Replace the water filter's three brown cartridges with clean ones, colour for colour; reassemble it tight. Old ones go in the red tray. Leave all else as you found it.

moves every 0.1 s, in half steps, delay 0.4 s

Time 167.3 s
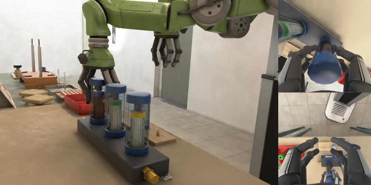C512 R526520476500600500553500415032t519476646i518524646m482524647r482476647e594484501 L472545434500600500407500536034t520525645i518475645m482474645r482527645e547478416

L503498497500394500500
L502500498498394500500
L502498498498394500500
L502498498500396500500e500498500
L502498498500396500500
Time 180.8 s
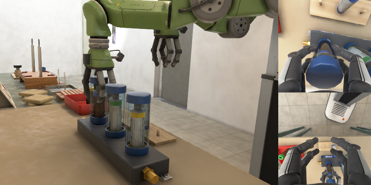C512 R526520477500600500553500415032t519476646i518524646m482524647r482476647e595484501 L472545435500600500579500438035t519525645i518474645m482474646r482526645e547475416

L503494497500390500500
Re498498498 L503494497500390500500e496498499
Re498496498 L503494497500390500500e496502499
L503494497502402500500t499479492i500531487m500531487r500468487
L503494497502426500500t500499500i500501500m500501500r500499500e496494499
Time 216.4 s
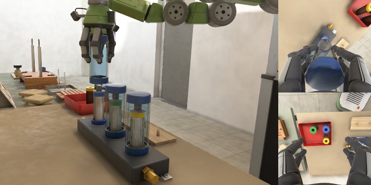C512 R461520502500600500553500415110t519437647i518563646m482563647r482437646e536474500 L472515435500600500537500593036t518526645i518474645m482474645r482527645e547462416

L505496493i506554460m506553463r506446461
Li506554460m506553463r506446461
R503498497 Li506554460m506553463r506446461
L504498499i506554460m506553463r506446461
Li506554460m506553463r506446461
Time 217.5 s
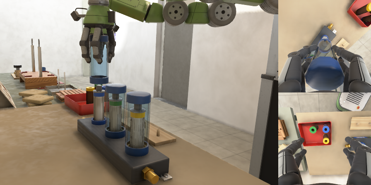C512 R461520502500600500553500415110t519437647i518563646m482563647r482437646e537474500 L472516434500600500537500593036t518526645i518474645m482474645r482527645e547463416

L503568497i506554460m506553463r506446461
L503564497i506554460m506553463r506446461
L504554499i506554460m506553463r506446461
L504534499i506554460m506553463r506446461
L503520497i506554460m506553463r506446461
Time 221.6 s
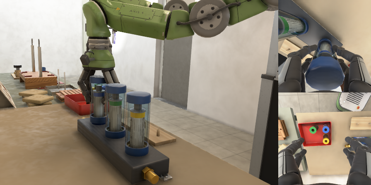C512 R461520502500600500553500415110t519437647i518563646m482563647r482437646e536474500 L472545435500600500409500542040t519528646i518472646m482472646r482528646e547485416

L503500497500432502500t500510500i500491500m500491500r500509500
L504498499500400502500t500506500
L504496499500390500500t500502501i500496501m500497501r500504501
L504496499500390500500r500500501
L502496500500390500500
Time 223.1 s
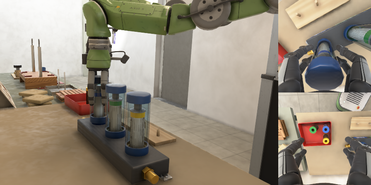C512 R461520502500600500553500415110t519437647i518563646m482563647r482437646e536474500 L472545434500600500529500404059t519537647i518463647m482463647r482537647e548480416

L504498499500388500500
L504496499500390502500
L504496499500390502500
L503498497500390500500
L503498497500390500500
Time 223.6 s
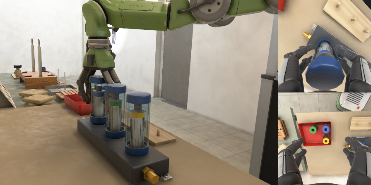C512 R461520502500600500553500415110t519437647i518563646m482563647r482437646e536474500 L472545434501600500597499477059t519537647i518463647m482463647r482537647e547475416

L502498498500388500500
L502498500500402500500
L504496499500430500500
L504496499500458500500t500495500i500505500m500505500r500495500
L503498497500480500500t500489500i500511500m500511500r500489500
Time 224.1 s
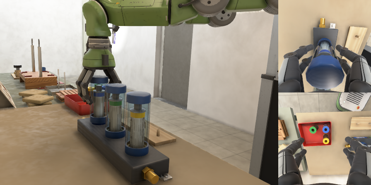C512 R461520502500600500553500415110t519437647i518563646m482563647r482437646e536474500 L472545434500600500568500573059t519537647i518463647m482463647r482537647e547470416

Lt500491500i500508500m500509500r500492500
L504498499500498500500t500489497i500516496m500516496r500484496
Lt500475490i500536485m500536485r500464485
Lt499461480i500553468m500552468r500448468
Lt499459477i500556462m500555462r500445463
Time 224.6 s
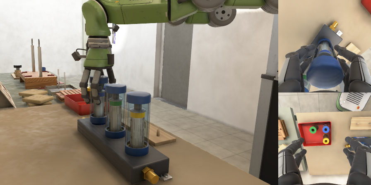C512 R461520502500600500553500415110t519437647i518563646m482563647r482437646e537474500 L472545434501600500537500593043t519529647i518470647m482471647r482530647e546468416

Lm500554463
Lt499464482i500550469m500549470r500451470
L502492500t499470487i500543477m500542478r500458478
Lt499472488i500542479m500541479r500459480e506548499
L502492500500500502500t499469486i500544476m500543476r500457477
Lt499465483i500549471m500548471r500452472
Lt499462480i500553465m500552466r500448466
L502492500500506500500t499460478i500555462m500554463r500446463
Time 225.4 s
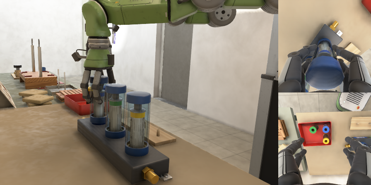C512 R461520502500600500553500415110t519437647i518563646m482563647r482437646e537474500 L472545434501600500537500593036t519526645i518474646m482474646r482526645e546468416

L502492500500542500500
L502492500502584502500
L502492500502606502500
L502492500500612502500
L502492500500610500500
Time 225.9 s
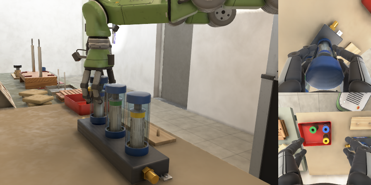C512 R461520502500600500553500415110t519437647i518563646m482563647r482437646e537474500 L472545434501600500542500591036t520525645i518474646m482475646r482526645e546469416

L502492500500610500500
L504492499502610500500
L504492499502612500500
L504492499502612500500
L504492499500610500500
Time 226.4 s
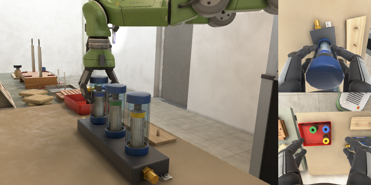C512 R461520502500600500553500415110t519437647i518563646m482563647r482437646e537474500 L472545434500600499599500514036t520525645i518474646m482475646r482526645e547473416

L504492499500610500500
L504492499500610500500
L504492499502612500500
L504492499500612500500
L504492499500610500500
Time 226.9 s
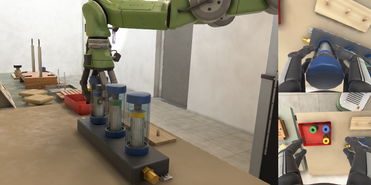C512 R460520502500600500553500415110t519437647i518563646m482563647r482437646e537474500 L472545434500600500562500422036t520525645i518474646m482475645r482526645e548476416

L504492499500610500500
L503492497500610500500
L503492497500612500500
L503492497500612500500
L503492497500610500500
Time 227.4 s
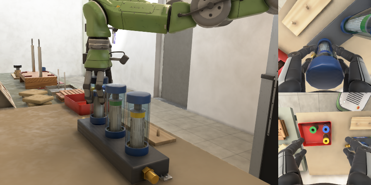C512 R460520502500600500553500415110t519437647i518563646m482563647r482437646e537474500 L472545435500600500463500407036t520525645i518474646m482475646r482526645e548480416

L503492497500610500500
L503492497500610500500t498467485i501547473m501546474r501454474
L503492497500588500500t499487496i500521494m500520494r500480494
L503492497500562500500t500501500i500500501m500500501r500500501
L503494497500536500500i500499500m500499500r500501500
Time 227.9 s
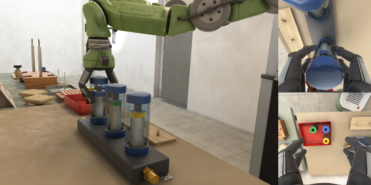C512 R461520502500600500553500415110t519437647i518563646m482563647r482437646e537474500 L472546435500600500401500486036t520525645i518474646m482475646r482526645e548482416

L503494497500514500500t500501499i500499499m500499499r500501499
L503496497500500500500t500501500i500499499m500499499r500501499
L503498497500488500500t500505500i500496499m500496499r500504499
L504500499500452500500t499510501i500492500m500492500r500508500
L504500499500414500500t499507501m500491500r500509501
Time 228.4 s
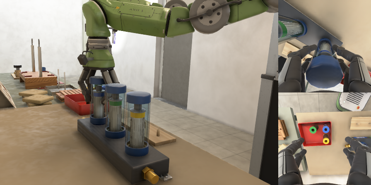C512 R461520502500600500553500415110t519437647i518563646m482563647r482437646e537474500 L472545435501600500411500546041t520528646i518471647m482472647r482528646e547483416

L506500499498394500500t499504501i500496501m500495501r500505501
L504500499498388500500
L504498499500388500500
L503498497500390500500m500501500
L503498497500390500500
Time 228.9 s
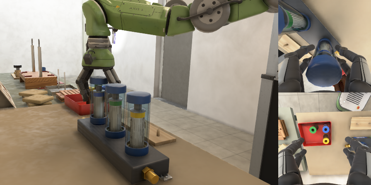C512 R461520502500600500553500415110t519437647i518563646m482563647r482437646e536474500 L472545434500600500400500503057t519536646i518464646m482463646r482536646e548481416

L504498499500390500500
L504498499500390500500
L502498500500390500500
L503498497500390500500
L503496497500388500500
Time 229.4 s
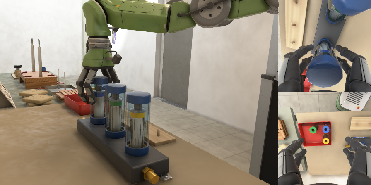C512 R461520502500600500553500415110t519437647i518563646m482563647r482437646e536474500 L472545434500600500448500414058t519537647i518463647m482463647r482537646e547478416

L503498497500390500500
L502496500500390502500
L502496500500390502500
L504498499500390500500
L503498497500390500500
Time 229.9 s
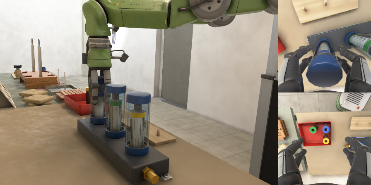C512 R461520502500600500553500415110t519437647i518563646m482563647r482437646e536474500 L472545434501600500548500413058t519537647i518463647m482463647r482537646e547473416

L502498498500390500500
L503498497500390500500
L504496499500388500500
L504498499500388500500
L504498499500392500500
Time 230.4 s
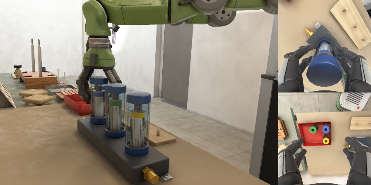C512 R461520502500600500553500415110t519437647i518563646m482563647r482437646e536474500 L472544435500600500600500498058t519537647i518463647m482463647r482537646e546468416

L503498497500416500500
L503498497500446500500t499498500i500502500m500502500r500498500
L502498498500470502500t499492500i500508500m500508500r500492500
L502498500498488502500t500488500i500512500m500512500r500488500
Lt500496499i500507499m500507499r500494499
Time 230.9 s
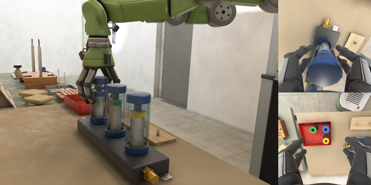C512 R461520502500600500553500415110t519437647i518563646m482563647r482437646e537474500 L472544435501600500555499584058t519537647i518463647m482463647r482537646e545464416

L504498499500500500500t500483495i500526492m500526492r500475493
Lt500468486i500545477m500545477r500456478
Lt500457476i500556461m500556462r500444462
Lt500459477i500554462m500554463r500445463
Li500554463
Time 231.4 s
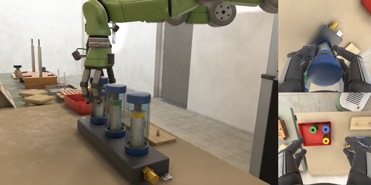C512 R461520502500600500553500415110t519437647i518563646m482563647r482437646e536474500 L472544435500600500537500593042t518529646i518471647m482471647r482529646e546465416

L502494500500520500500r500447464
L502494500500564500500
L502494500502598500500
L503496497502608500500
L504496499502610500500
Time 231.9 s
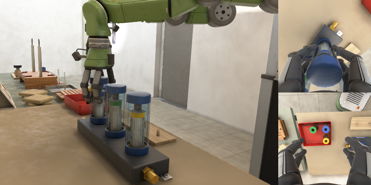C512 R461520502500600500553500415110t519437647i518563646m482563647r482437646e537474500 L472545435500600500539500592035t520525645i518474646m482474646r482526645e546465416

L504496499500612500500
L504496499500612500500
L504494499502610500500
L504496499502610500500
L504496499500612500500
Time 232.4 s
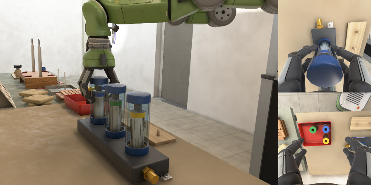C512 R461520502500600500553500415110t519437647i518563646m482563647r482437646e537474500 L472545435500600500597500525035t520525645i518474646m482474645r482526645e547469416

L504494499500610500500
L504496499500610500500
L504496499500612500500
L504494499500612498500
L503494497500610498500
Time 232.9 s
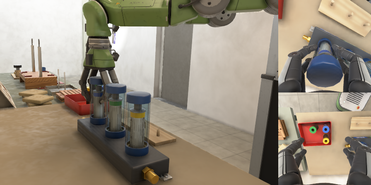C512 R461520502500600500553500415110t519437647i518563646m482563647r482437646e537474500 L472545435500600500570500428035t520525645i518474646m482474645r482526645e547473416

L504496499500610500500
L504496499500610500500
L503494497500612500500
L503494497500612500500
L504496499500610500500t498461479i501554463m501553464r501447464
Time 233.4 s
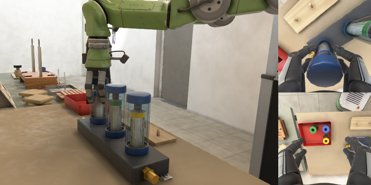C512 R460520502500600500553500415110t519437647i518563646m482563647r482437646e537474500 L472545435500600500473500404035t520525645i518474646m482474645r482526645e547476416

L504494499500610500500i501554463m501553464r501447464
L503494497500612502500i501554463m501553464r501447464
L504496499500600502500t499477491i501535485m501534485r501466485
L504494499500574500500t500498500i500504500m500504500r500496500
L504494499500548500500t500501500i500499500m500499500r500501500
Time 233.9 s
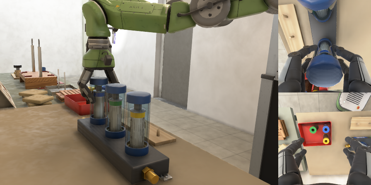C512 R461520502500600500553500415110t519437647i518563646m482563647r482437646e537474500 L472545435501600500403501476035t520525645i518474646m482474645r482526645e547479416

L502496498500524500500t500501500i500499500m500499500
Lt500501499i500499499m500499499r500500499
L503498497500496500500t500502500i500499500m500499500r500501500
L504498499500472500500t500508500i500492500m500493500r500508500
L504498499500432500500t499509501i500491500m500491500r500509500
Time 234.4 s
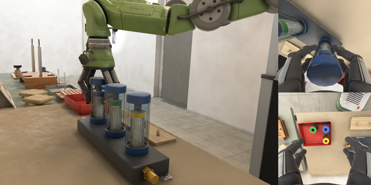C512 R461520502500600500553500415110t519437647i518563646m482563647r482437646e537474500 L472545435500600500411500545040t520528646i518472647m482472646r482529646e547481416

L503498497500402500500t499506501r500508500
L503498497500392500500i500497500m500497500r500503501
L504498499500388500500
L504498499498388500500i500501500
L504498499498390500500
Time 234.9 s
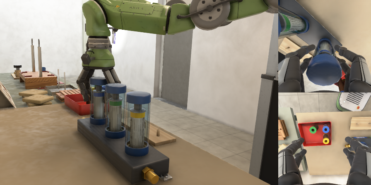C512 R461520502500600500553500415110t519437647i518563646m482563647r482437646e536474500 L472545435500600500401500513056t519536646i518464646m482464646r482536646e547479416

L504498499500390500500
L503498497500390500500
L502498498500390500500
L502498498500390502500
L502496500500390502500
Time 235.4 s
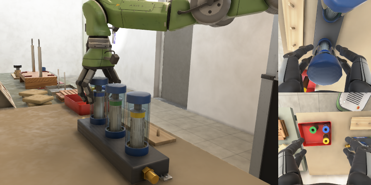C512 R461520502500600500553500415110t519437647i518563646m482563647r482437646e536474500 L472545435500600500439500420058t519537646i518463646m482463646r482537647e547476416

L504498499500388500500
L503498497500390500500
L503498497500390500500
L504496499500388500500
L502496500500388500500
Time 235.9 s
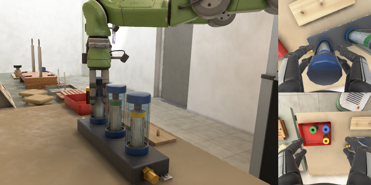C512 R461520502500600500553500415110t519437647i518563646m482563647r482437646e536474500 L472545435500600500539500408058t519537646i518463646m482463646r482537647e547471416

L502498498500390500500
L503498497500392500500
L504496499500390502500
L504498499500390502500
L504498499500390500500
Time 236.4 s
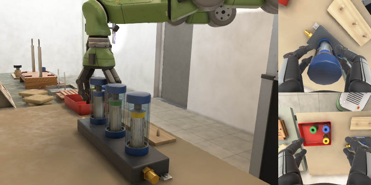C512 R461520502500600500553500415110t519437647i518563646m482563647r482437646e536474500 L472544435500600500599500488058t519537646i518463646m482463646r482537647e546466416

L503498497500402500500
L503498497500430500500
L503498497500458500500t500495500i500505500m500505500r500495499
L502498500500480500500t500489500i500510500m500510500r500489499
Lt500489500i500512500m500512500r500488500
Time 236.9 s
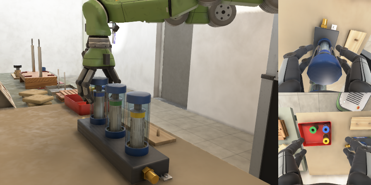C512 R461520502500600500553500415110t519437647i518563646m482563647r482437646e537474500 L472544435500600500561500579058t519537646i518463646m482463646r482537647e546464416

L504498499500498500500t500491498i500514497m500514497r500486497
L503498497t500476491i500535486m500534486r500466486
Lt500462480i500552469m500552469r500448469
Lt499458476i500555462m500555462r500445462
Li500554463m500554464r500446463
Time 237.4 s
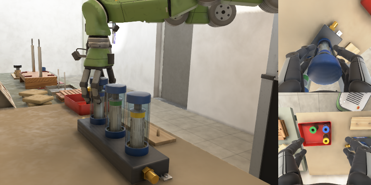C512 R461520502500600500553500415110t519437647i518563646m482563647r482437646e536474500 L472544435500600500537500593041t519528647i518471647m482471647r482529647e546464416

L504494499500506502500t498460477
L502494498500540500500i500554464r500447464
L502496498500580500500t499461478
L503496497500602502500
L503496497500608502500
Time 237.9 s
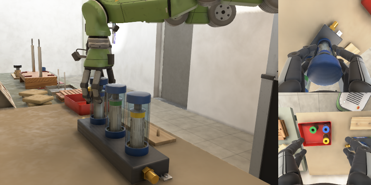C512 R461520502500600500553500415110t519437647i518563646m482563647r482437646e537474500 L472545435500600500537500593036t520525645i518474645m482474645r482526645e546465416

L502496498500606500500
L502496500500604500500
L504496499502606500500
L502496498502608500500
L502496500500606500500
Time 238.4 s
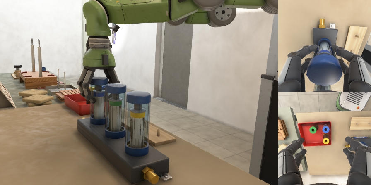C512 R461520502500600500553500415110t519437647i518563646m482563647r482437646e537474500 L472545435500600500593500537035t520525645i518474645m482474645r482526645e546468416

L504494499500604500500
L504496499500606500500
L504496499500606500500
L504496499500606500500
L504496499500606500500
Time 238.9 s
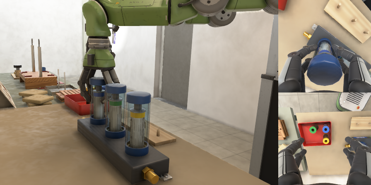C512 R461520502500600500553500415110t519437647i518563646m482563647r482437646e537474500 L472545435500600500582500442035t520525645i518474645m482474645r482526645e547472416

L504496499500606500500
L504496499500606500500
L504496499500606498500
L504496499500606498500
L504496499500606500500
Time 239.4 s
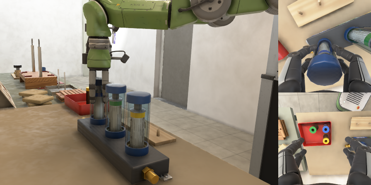C512 R461520502500600500553500415110t519437647i518563646m482563647r482437646e537474500 L472545435500600500495500400035t520525645i518474645m482474645r482526645e548476416

L504496499500606500500
L504496499500606500500
L503496497500604500500
L503496497500588500500
L504496499500566500500
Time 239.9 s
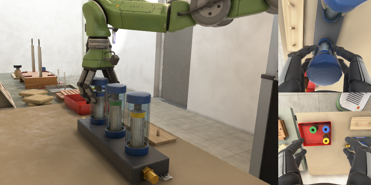C512 R461520502500600500553500415110t519437647i518563646m482563647r482437646e537474500 L472545435500600500413500450035t520525645i518474645m482474645r482526645e548479416

L503494497500550500500
L503494497500538500500
L502494498500524500500t496462478i501554463m501552465r501446463
L501494496500514500500t495462479i501554463m501551466r501446464
Lt494463480i501554464m501550467r501447465e498534500
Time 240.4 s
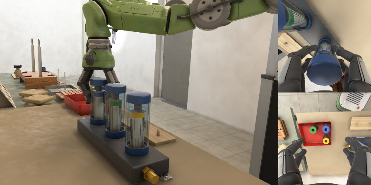C512 R461520502500600500553500415110t519437647i518563646m482563647r482437646e537474500 L472545435500600500404500527035t521525645i518474645m482475645r482526645e548481416

Li502553465m502549467r502447465
Lt496468484i502546475m502542476r502455475
L501494496498508502500t498488496i501520494m501518494r501480494
L501494496498504502500t501500500i500500501m500500501r500500501
L501496496500504500500t500501500i500499500m500499500r500501500
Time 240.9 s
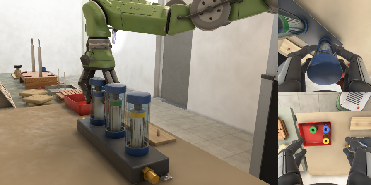C512 R461520502500600500553500415110t519437647i518563646m482563647r482437646e536474500 L472545435501600500406500535035t522524645i518474645m482476645r482526645e547481416

L501494496t500502500i500499500m500499500r500501500
L501484496i500500499m500499499r500501499
L502468498t499505500i500497500m500496500r500504500
L503444497t497511501i500490500m500489500r500511500
L503426497i500489500m500488500
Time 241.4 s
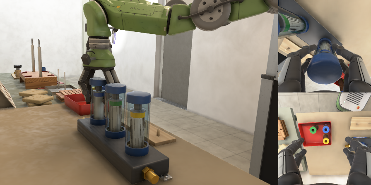C512 R461520502500600500553500415110t519437647i518563646m482563647r482437646e536474500 L472545435500600500406500533040t523526645i518470646m482473646r482528646e547481416

L504420499t497507501i500493500r500507500
L506422501t498502500i500499500m500498500r500501500
L515440505t498506500i500496500m500496500r500505500
L532462513t499511500i500490500m500491500r500510500
L555476527t500516500i500485500m500486500r500516500
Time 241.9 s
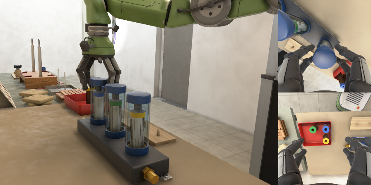C512 R461520502500600500553500415110t519437647i518563646m482563647r482437646e536474500 L472532434500600500406500535059t521537646i518461646m482462646r482538646e547475416

L576484538t500518500i500482500m500483500r500518500
L586488544t500515500i500485500m500485500r500516500
L585490542i500490500
L567494532
L544496521
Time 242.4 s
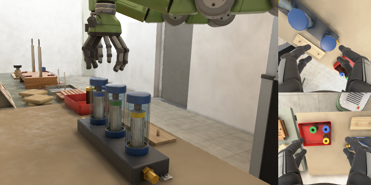C512 R460520502500600500553500415110t519437647i518563646m482563647r482437646e536474500 L480520439500600500406500535085t519551646i518450647m482450647r482550646e556474417

L521498510m500499500
hold
L502500500
hold
hold
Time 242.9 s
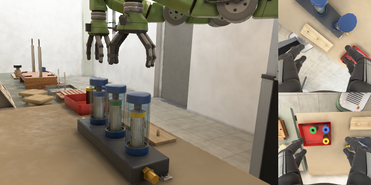C512 R461520502500600500553500415110t519437647i518563646m482563647r482437646e536473500 L497517448499600500406500535110t519563647i518437647m482438647r482563646e566475419

hold
L503500497
L503502497
hold
hold
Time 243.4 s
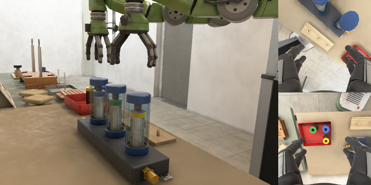C512 R461520502500600500553500415110t519437647i518563646m482563647r482437646e536474500 L497518448500600500406500535110t519563646i518437647m482437647r482563646e566475419

hold
hold
hold
hold
hold
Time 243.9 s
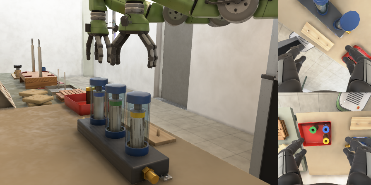C512 R461520502500600500553500415110t519437647i518563646m482563647r482437646e536474500 L498518448500600500406500535110t519563646i518437647m482437647r482563646e566475419

hold
hold
hold
hold
hold
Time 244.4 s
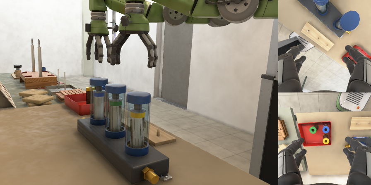C512 R461520502500600500553500415110t519437647i518563646m482563647r482437646e536474500 L498518448500600500406500535110t519563646i518437647m482437647r482563646e566475419

done
